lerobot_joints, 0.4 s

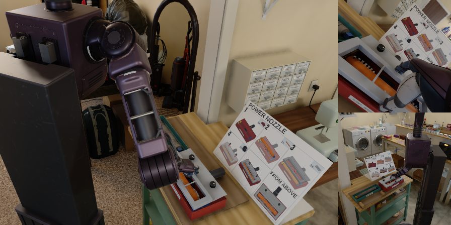R joints -40 34 -14 106 -35 -52 98, 212 -319 80, 8 -7 -99, 73 -67 11, 72, tips 12 -1 105, 20 83 105, 5 83 105, -9 36 47, -18 35 42. Torso joints 934. Base. Camera -481 -496 854, 78 29 -56, 37 -93 4
{"j1.pos": -39.6, "j2.pos": 33.5, "j3.pos": -14.2, "j4.pos": 105.9, "j5.pos": -35.1, "j6.pos": -52.3, "j7.pos": 98.1, "grip.pos": 89, "thumb_x.pos": 12.2, "thumb_y.pos": -1.3, "thumb_z.pos": 104.9, "index_x.pos": 19.7, "index_y.pos": 83.2, "index_z.pos": 105.2, "middle_x.pos": 4.9, "middle_y.pos": 83.3, "middle_z.pos": 105.3, "ring_x.pos": -8.8, "ring_y.pos": 36.4, "ring_z.pos": 46.6, "little_x.pos": -18.5, "little_y.pos": 35.2, "little_z.pos": 42.3, "t1.pos": 933.9, "forward.pos": 0.0, "left.pos": 0.0, "turn_left.pos": 0.0}

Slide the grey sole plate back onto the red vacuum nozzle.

{"j1.pos": -39.5, "j2.pos": 32.9, "j3.pos": -14.1, "j4.pos": 104.3, "j5.pos": -36.4, "j6.pos": -51.0, "j7.pos": 99.0, "grip.pos": 71, "thumb_x.pos": 15.8, "thumb_y.pos": 55.1, "thumb_z.pos": 91.1, "index_x.pos": 17.8, "index_y.pos": 50.1, "index_z.pos": 104.4, "middle_x.pos": 4.4, "middle_y.pos": 52.1, "middle_z.pos": 100.2, "ring_x.pos": -9.1, "ring_y.pos": 35.8, "ring_z.pos": 46.4, "little_x.pos": -18.1, "little_y.pos": 35.2, "little_z.pos": 42.2, "t1.pos": 934.0, "forward.pos": 0.1, "left.pos": 0.0, "turn_left.pos": 0.0}
